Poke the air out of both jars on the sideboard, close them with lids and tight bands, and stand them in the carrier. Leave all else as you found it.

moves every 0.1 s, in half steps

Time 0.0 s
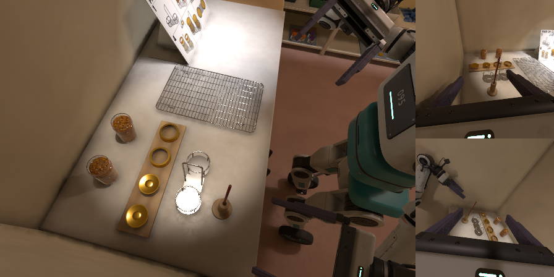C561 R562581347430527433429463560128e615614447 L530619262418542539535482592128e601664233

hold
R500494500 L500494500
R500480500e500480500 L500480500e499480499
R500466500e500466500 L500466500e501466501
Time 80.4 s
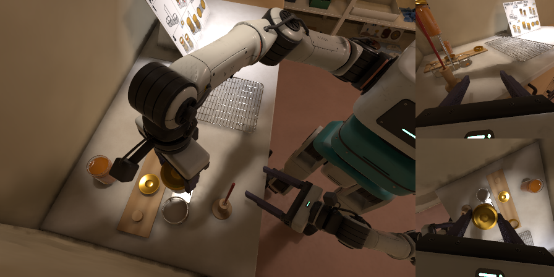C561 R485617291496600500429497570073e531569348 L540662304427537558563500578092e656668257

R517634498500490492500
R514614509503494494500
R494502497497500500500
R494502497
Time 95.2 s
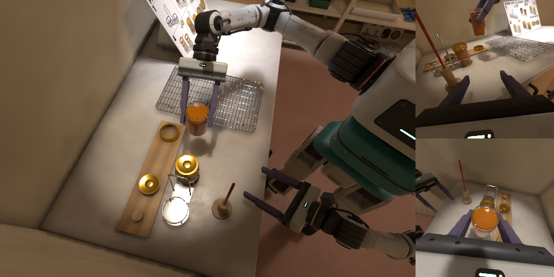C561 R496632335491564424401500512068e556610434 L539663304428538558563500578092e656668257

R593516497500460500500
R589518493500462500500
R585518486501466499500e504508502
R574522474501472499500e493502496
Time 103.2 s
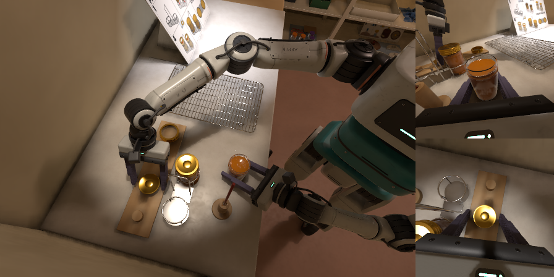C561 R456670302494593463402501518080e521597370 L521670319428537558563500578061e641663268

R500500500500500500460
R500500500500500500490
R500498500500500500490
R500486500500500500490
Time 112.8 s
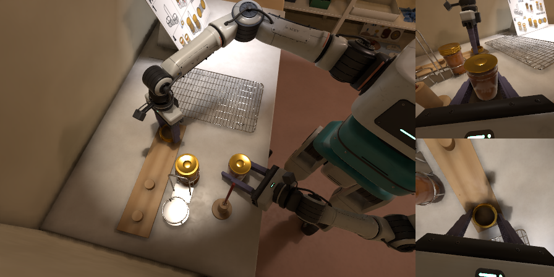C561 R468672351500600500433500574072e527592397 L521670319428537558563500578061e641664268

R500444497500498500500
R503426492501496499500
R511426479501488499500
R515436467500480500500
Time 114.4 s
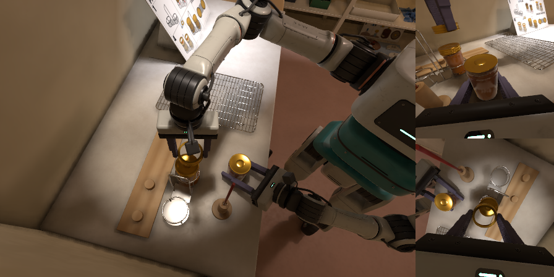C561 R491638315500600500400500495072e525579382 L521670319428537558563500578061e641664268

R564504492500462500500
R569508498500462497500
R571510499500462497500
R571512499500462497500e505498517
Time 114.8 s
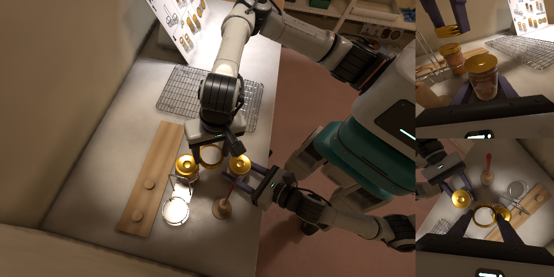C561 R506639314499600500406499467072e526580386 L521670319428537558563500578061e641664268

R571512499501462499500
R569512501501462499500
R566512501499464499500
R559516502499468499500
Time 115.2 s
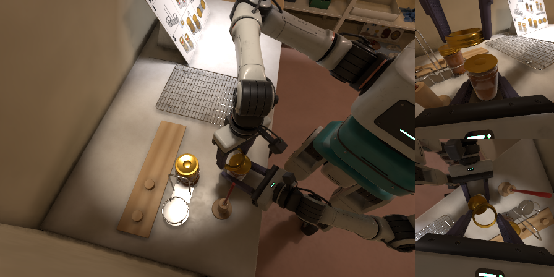C561 R521642314499600500419499441072e527580389 L521670319428537558563500578061e641664267

R541524500500478497500
R524530499501488499500
R510526499501494499500
R501518499
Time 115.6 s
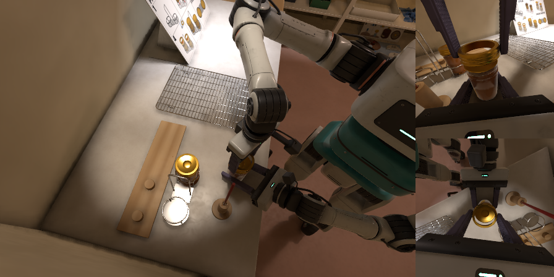C561 R528648314500600500426500432072e526581389 L521670319428537558563500578061e641664267

hold
R499504501
hold
hold
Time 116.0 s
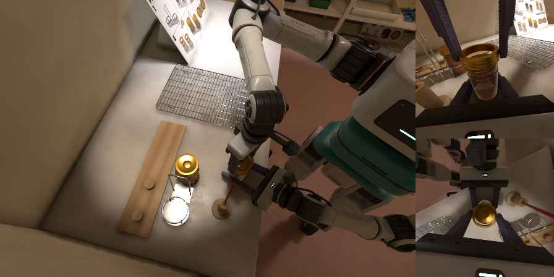C561 R527649314500600500426500432072e526582389 L521670319428537558563500578061e641664267

hold
R500502500
R499504499
R497506500
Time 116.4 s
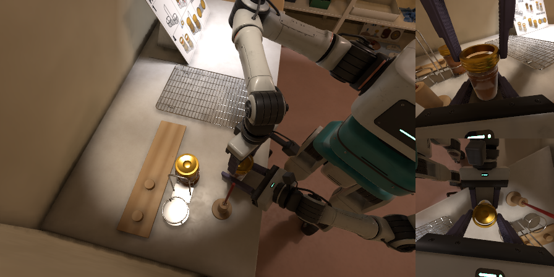C561 R527649314500600500426500432072e526582389 L521670319428537558563500578061e641664267

R500508500
R500508500
R500506500
R500504500
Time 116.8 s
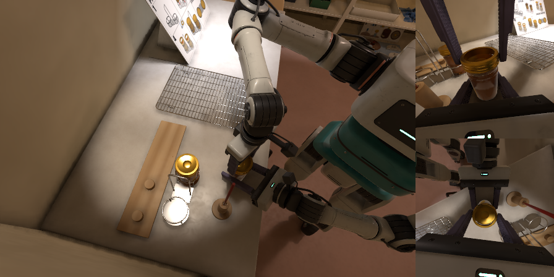C561 R527651314500600500426500432072e526583389 L521670319428537558563500578061e641664267

hold
hold
hold
R500502500
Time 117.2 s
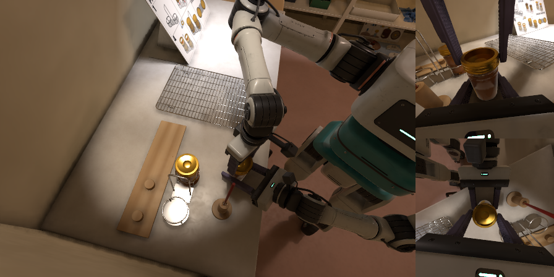C561 R527651314500600500426500432072e526583389 L521670319428537558563500578061e641664267

R500504500
R500506500
R499508499
R499508499
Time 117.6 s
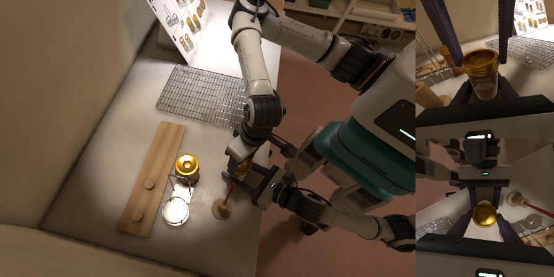C561 R527652314500600500426500432072e526583389 L521670319428537558563500578061e641664267

R500508500500506500500
R500504500499544501500
R500504500500582500500e501492499
R500504500500600500500
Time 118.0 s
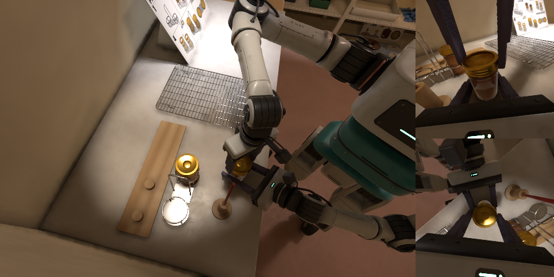C561 R527653314500600500409500458072e526583389 L521670319428538558563500578061e641664267

R500504500500604500500
R500504500500604500500e501492499
R500504500500604500500
R501504499500604500500
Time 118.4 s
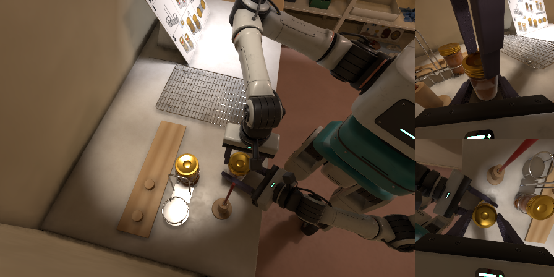C561 R527653314500600500406500534072e526581389 L521670319428537558563500578061e641663267

R501502499500604500500
R501502499500604500500e503490497
R501502499500604500500
R501502499500604500500
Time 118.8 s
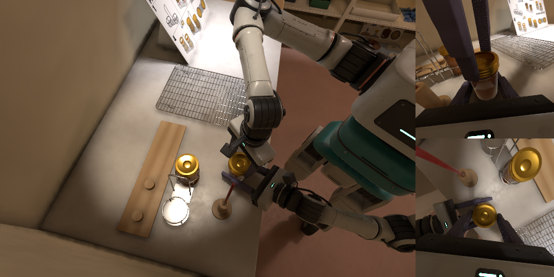C561 R527653314499600500457500590072e526580389 L521670319428537558563500578061e641664267

R501502499500604500500
R501500499500604500500e501492501
R501500499499604499500
R501500499500602500500e503488500
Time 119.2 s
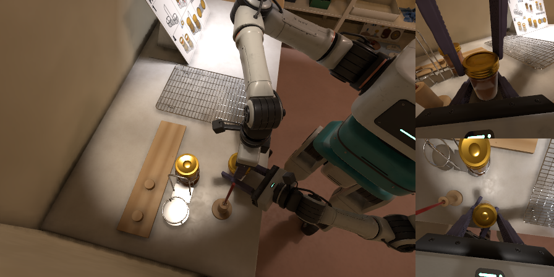C561 R527653314500600500533500594072e527579389 L521670319428537558563500578061e641664267

R501500499500602500500
R501500499500604500500
R501500499499596499500e503490500
R500500497499560499500
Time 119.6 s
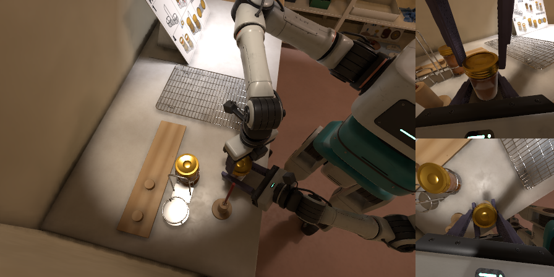C561 R527654314500600500589500546072e527577388 L521670319428537558563500578061e641664267

R500500497500522500500
hold
hold
R500502500499500499514
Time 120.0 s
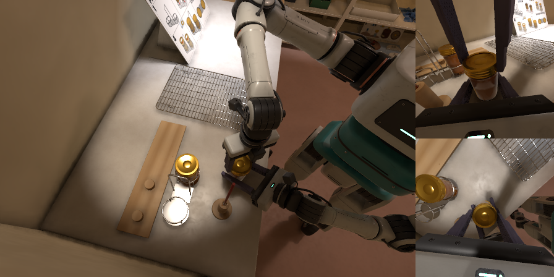C561 R527654314500600501593500537072e527576388 L521670319428537558563500578061e641664267

hold
hold
hold
R499500499
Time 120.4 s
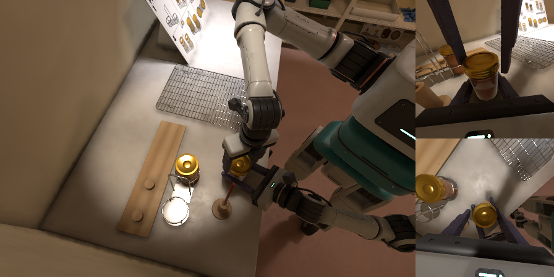C561 R527654314500600500593500537086e527576388 L521670319428538558563500578061e641663267

hold
R500500500500492500500
R500500500500456500500
R500500500500420500500
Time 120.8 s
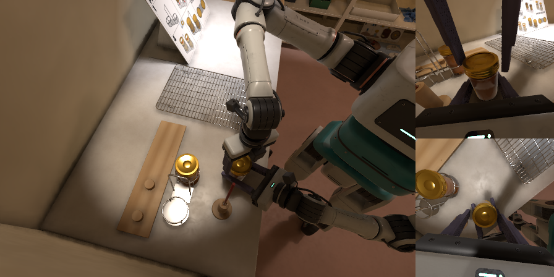C561 R527654314500600500587500550086e527577388 L521670319428538558563500578061e641663267

R500500500500402500500
R500500500500398500500e500502500
R500500500500398500500
R499500499499398501500
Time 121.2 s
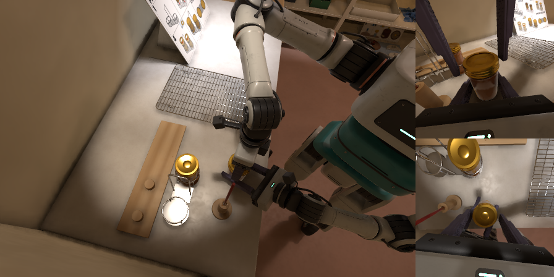C561 R527653314500600500530500596086e527578388 L521670319428538558563500578061e641664267

R499502501500400500500
R500500500500400500500
R499500499500398500500e499504499
R500500500500398500500
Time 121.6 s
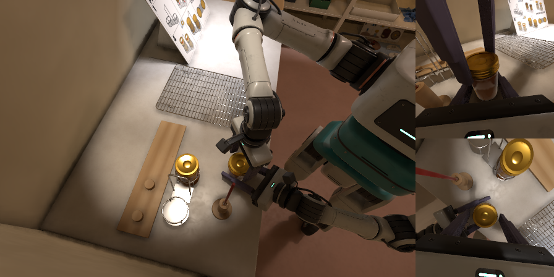C561 R527654314500600500455500589086e526580389 L521670319428538558563500578061e641664267

R500500500500398500500
R500500500500398500500e499506501
R500500500500400500500
R500500500500400500500
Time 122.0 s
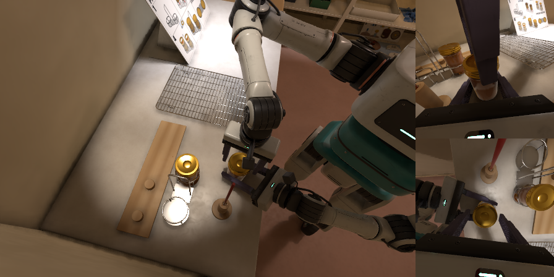C561 R527653314500600500406500533086e526582389 L521670319428538558563500578061e641664267

R500502500500398500500e500502500
R500500500500398500500
R500500500500400500500
R500500500501400499500
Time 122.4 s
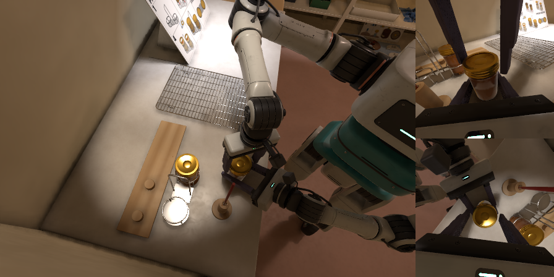C561 R527654314499600500409499459086e526583389 L521670319428538558563500578061e641664267

R500500500501398499500e499502499
R499500499500398500500
R499500499500398500500
R500502500500398500500e500502500
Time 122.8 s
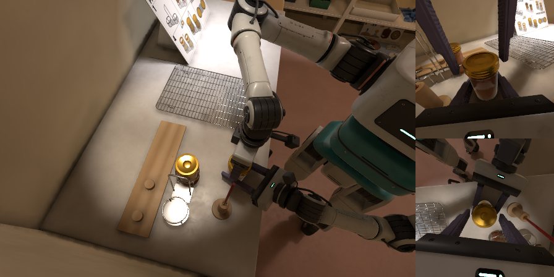C561 R527653314500600500463500407086e525584389 L521670319428538558563500578061e641664267

R500502500500400500500
R500500500500400500500
R499500501500398500500
R499500501500406500500e500500500
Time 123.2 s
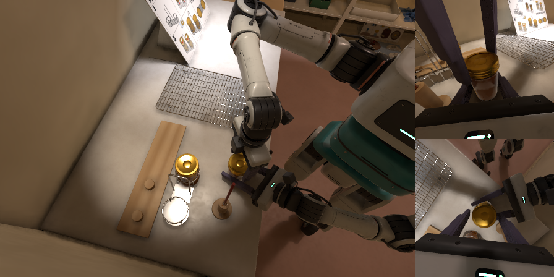C561 R527654314500600500538500407086e525585389 L521670319428537558563500578061e641664267

R500500500500442500500
R500500497500478500500
hold
R500500500501502501460
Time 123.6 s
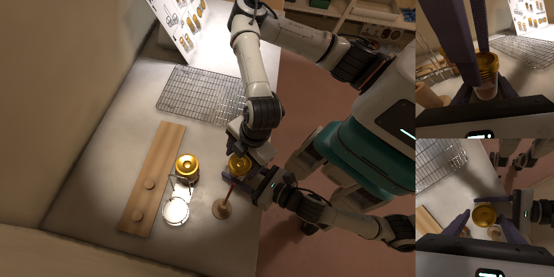C561 R527654314500600500561500421086e525585389 L521670319428537558563500578061e641664267

R500500500500502500460
R500500500500500500460
hold
hold
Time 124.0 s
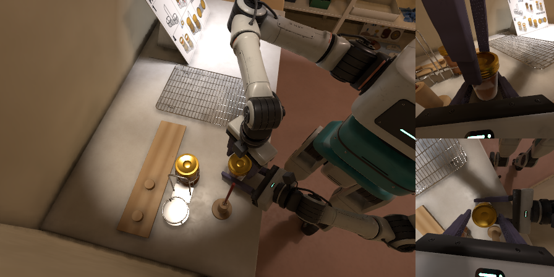C561 R527654314499600500561500420074e525585389 L521670319428537558563500578061e641664267

R501500499500500500460
R501500499500502500490
R500502500500516500490
R500504500499534499490
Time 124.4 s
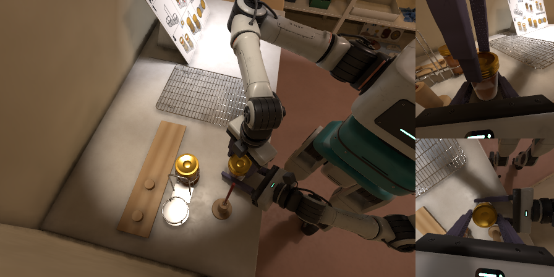C561 R527654314499600500557500418073e525585389 L521670319428537558563500578061e641664267

R500504500499564499500
R501504499500590500500
R501504499500602500500e501494499
R501502499499604499500
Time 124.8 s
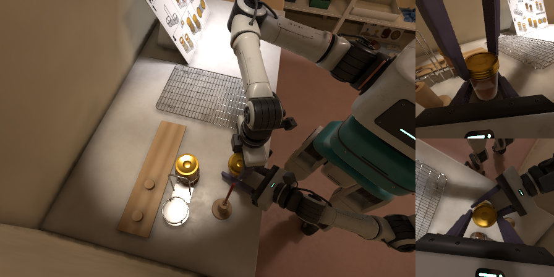C561 R527654314499600500500500400073e525584389 L521670319428537558563500578061e641664267

R500502500499604499500
R501502499500606500500e500496500
R501502499500606500500
R501502499500604500500e501492501
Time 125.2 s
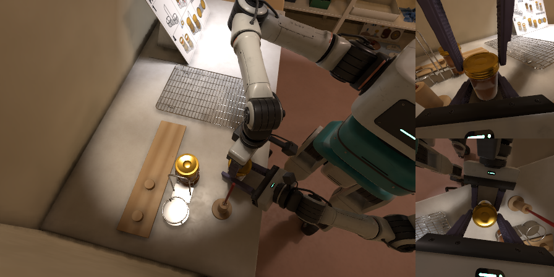C561 R527654314500600501429500429073e525584389 L521670319428537558563500578061e641664267

R499502499497602500500
R500500497497602500500
R500500497499604501500e501494499
R500500497499600501500
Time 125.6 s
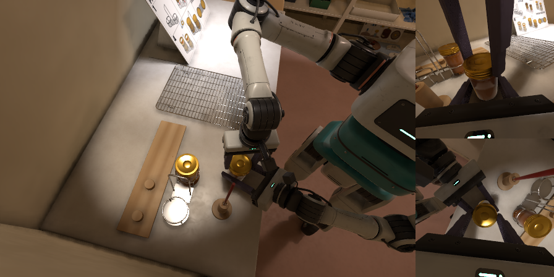C561 R527654314500600500400500499073e526582389 L521670319428537558563500578061e641664267

R499500499499578501500
R499500499499552501500
R499500499499542501500e503490500
R499500499499540501500
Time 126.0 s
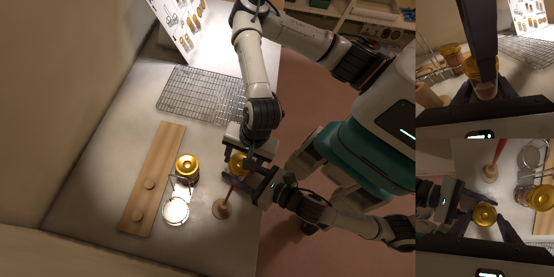C561 R527654314500600500410500544073e526581389 L521670319428537558563500578061e641664267

R499500499499538501500
R499500499500538500500
R499500499500540500500
R499500499499542501500
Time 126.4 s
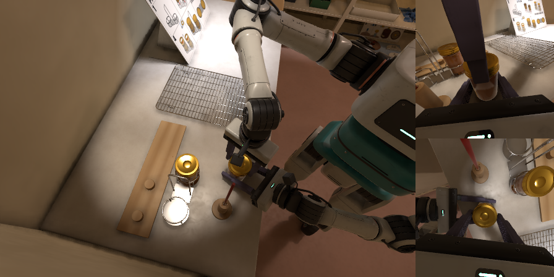C561 R527654314501600500426500567073e526581389 L521670319429538559564500577060e641663267

R500500500499542501500
R500500503500538500500
R500500500501528499500
R499500499500518500500
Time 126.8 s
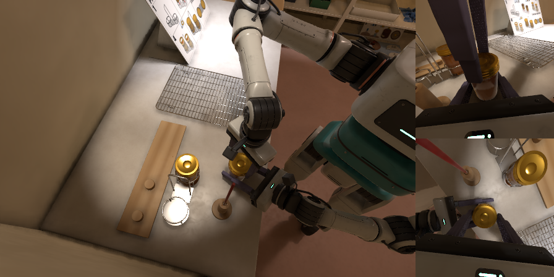C561 R527654314500600500443500582072e526581389 L522670319430538561565500576061e641663266

hold
hold
hold
hold
